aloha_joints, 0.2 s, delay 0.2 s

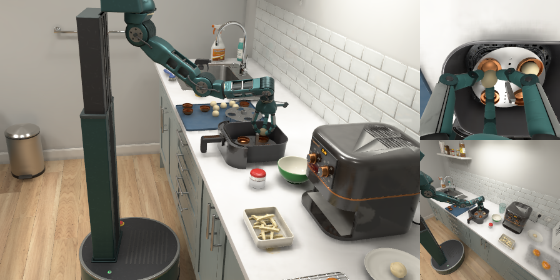R joints 17 50 53 41 -99 101, 625 -95 81, -1 0 -100, -34 -94 0, 26, tips 0 -21 151, 18 11 151, -18 11 151. Torso joints 754. Base. Camera 255 -1823 878, 7 90 -44, 100 -5 5
[0.300, 0.872, 0.932, 0.709, -1.726, 1.760, 0.17, 0.000, -0.021, 0.151, 0.018, 0.011, 0.151, -0.018, 0.011, 0.151, 0.754, 0.000, 0.000, 0.000]

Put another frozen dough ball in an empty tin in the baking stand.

[0.301, 0.871, 0.910, 0.705, -1.702, 1.738, 0.07, 0.000, -0.014, 0.148, 0.010, 0.005, 0.147, -0.009, 0.005, 0.147, 0.754, 0.000, 0.000, 0.000]
